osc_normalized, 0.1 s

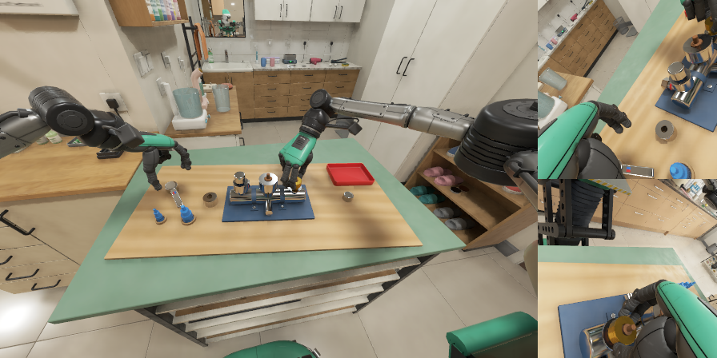R 501 -180 974, 1 0 -100, -59 80 -1, 29, tips 13 25 124, 24 69 125, 6 70 126, -10 42 56, -22 42 51. L 517 152 1033, -1 0 -100, -81 58 0, 74, tips 15 -2 124, 24 -91 125, 6 -91 125, -10 -40 66, -21 -40 59. Base. Head -11 36. Camera 128 -17 1334, 73 -16 -67, -19 -98 2

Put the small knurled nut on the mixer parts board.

[-0.001, 0.002, 0.005, -0.001, 0.002, 0.329, 0.69, 0.000, 0.000, 0.000, 0.000, 0.000, 0.000, 0.000, 0.000, 0.000, 0.003, 0.007, -0.004, 0.000, 0.000, 0.000, 0.000, 0.000, 0.000, 0.000, 0.000, 0.000, -0.55, 0.000, 0.000, 0.000, 0.000, 0.000, 0.000, 0.000, 0.000, 0.000, 0.000, 0.000, 0.000, 0.000, 0.000, 0.000, 0.000, 0.000, 0.000, 0.000, 0.000]
